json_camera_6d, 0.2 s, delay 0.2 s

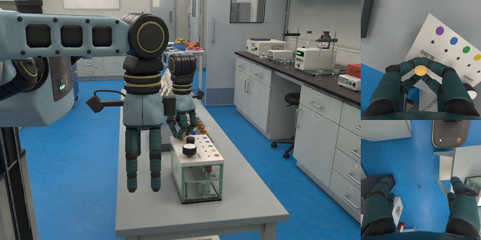R -61 78 587, -1 95 32, -6 -32 95, 112, tips 19 -66 131, 19 66 131, -19 66 131, -19 -66 131. L 4 42 1074, -1 95 32, 65 25 -72, 0, tips 19 6 130, 19 -6 131, -19 -6 130, -19 6 131. Base. Camera 540, 0 -95 -32
{"right": {"position": [-0.061, 0.078, 0.587], "rotation": [-0.998, 0.016, -0.063, -0.065, -0.320, 0.945], "gripper": 0.112, "thumb": [0.019, -0.066, 0.131], "index": [0.019, 0.066, 0.131], "middle": [-0.019, 0.066, 0.131], "ring": [-0.019, -0.066, 0.131]}, "left": {"position": [0.004, 0.042, 1.074], "rotation": [0.763, -0.203, 0.614, 0.647, 0.249, -0.721], "gripper": 0.000, "thumb": [0.019, 0.006, 0.130], "index": [0.019, -0.006, 0.131], "middle": [-0.019, -0.006, 0.130], "ring": [-0.019, 0.006, 0.131]}, "base": [0.000, 0.000, 0.000]}

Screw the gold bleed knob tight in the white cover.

{"right": {"position": [-0.061, 0.078, 0.588], "rotation": [-0.998, 0.017, -0.063, -0.065, -0.319, 0.946], "gripper": 0.112, "thumb": [0.019, -0.066, 0.131], "index": [0.019, 0.066, 0.131], "middle": [-0.019, 0.066, 0.131], "ring": [-0.019, -0.066, 0.131]}, "left": {"position": [0.004, 0.041, 1.074], "rotation": [0.768, -0.203, 0.607, 0.640, 0.249, -0.727], "gripper": 0.004, "thumb": [0.019, 0.013, 0.131], "index": [0.019, -0.012, 0.131], "middle": [-0.019, -0.013, 0.130], "ring": [-0.019, 0.013, 0.131]}, "base": [0.000, 0.000, 0.000]}
